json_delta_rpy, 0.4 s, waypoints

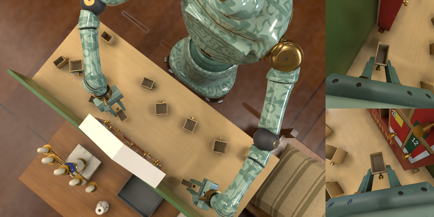R 599 -143 65, 16 54 -82, 96 -27 1, 35. L 656 302 70, 14 -54 -83, -97 -24 0, 29. Base. Camera 569 84 1335, -8 -6 -100, -62 79 0

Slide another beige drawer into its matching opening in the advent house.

{"right": {"position": {"x": 0.4, "y": 0.4, "z": 18.5}, "rotation": {"roll": 0.1, "pitch": 0.1, "yaw": -0.1}, "grip": 0.22}, "left": {"position": {"x": 0.1, "y": -0.5, "z": 18.0}, "rotation": {"roll": -0.1, "pitch": 0.0, "yaw": 0.0}, "grip": 0.00}, "base": {"forward": -0.1, "left": 0.0, "turn_left": 0.0}}
